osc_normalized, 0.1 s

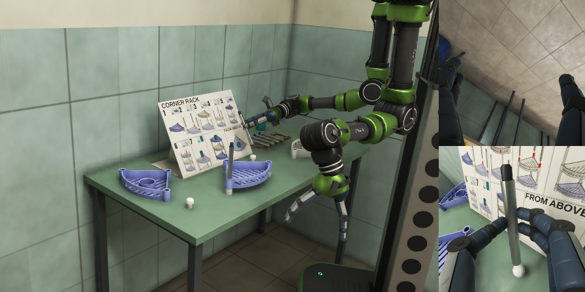R 534 -194 154, 87 28 -41, 20 -96 -21, 9, tips 0 -13 144, 12 13 147, -12 13 146. L 245 489 112, 22 24 -94, -97 -8 -24, 126, tips 0 75 145, 12 -74 147, -12 -74 147. Base. Camera 314 1475 660, 18 -92 -34, -98 -21 5

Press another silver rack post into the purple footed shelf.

[0.038, 0.150, 0.032, -0.004, -0.098, 0.016, 1.00, 0.000, 0.000, 0.000, 0.000, 0.000, 0.000, 0.000, 0.000, 0.000, 0.000, 0.000, 0.000, 0.000, 0.000, 0.000, -1.00, 0.000, 0.000, 0.000, 0.000, 0.000, 0.000, 0.000, 0.000, 0.000, 0.000, 0.000, 0.000]
